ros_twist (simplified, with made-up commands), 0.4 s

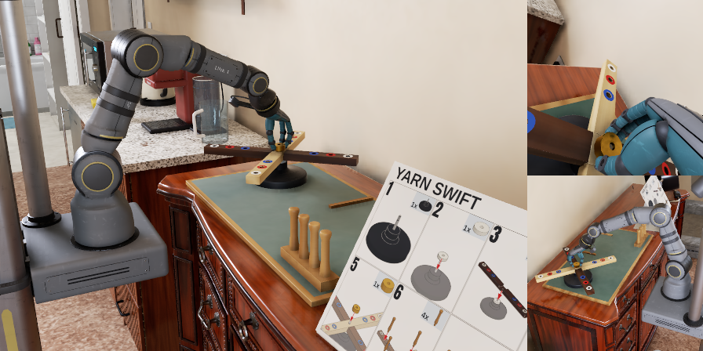R 548 121 110, 0 1 -100, 92 39 0, 25, tips 11 20 104, 18 56 106, 3 58 105. Base. Camera -118 -1275 565, 38 86 -33, 91 -41 -2

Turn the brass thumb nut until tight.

twist: {linear: {x: 0.001, y: -0.001, z: 0.002}, angular: {x: 0.00, y: 0.00, z: -0.26}}
gripper: {position: 0.010}
thumb: {thumb_x: 0.003, thumb_y: 0.009, thumb_z: -0.005}
index: {index_x: -0.001, index_y: -0.007, index_z: -0.002}
middle: {middle_x: 0.000, middle_y: -0.004, middle_z: 0.000}
cmd_vel: {linear: {x: 0.000, y: 0.000}, angular: {z: 0.000}}
